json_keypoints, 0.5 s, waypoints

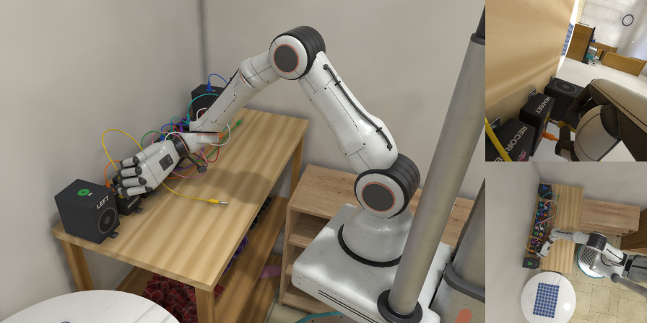R 736 244 930, 81 46 -36, -50 87 0, 0, tips 25 52 154, 26 79 157, 9 65 89, -15 61 79, -32 59 72. Base. Camera -112 773 1620, 50 -67 -55, -80 -60 1
{"arm": {"points": [639.2, 188.5, 973.1, 741.3, 235.3, 929.7, 731.3, 252.6, 929.6], "thumb": [25.3, 51.8, 154.4], "index": [25.9, 78.9, 157.0], "middle": [9.1, 64.6, 88.6], "ring": [-14.6, 61.3, 78.9], "little": [-31.8, 59.3, 71.9]}, "base": [0.0, 0.0, 0.000]}

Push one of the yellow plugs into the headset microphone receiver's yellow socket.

{"arm": {"points": [639.2, 188.8, 971.1, 741.3, 235.5, 927.6, 731.4, 252.8, 927.5], "thumb": [26.8, 61.2, 149.3], "index": [26.9, 70.8, 153.0], "middle": [9.1, 64.6, 88.8], "ring": [-14.8, 61.4, 78.6], "little": [-31.1, 59.2, 72.3]}}
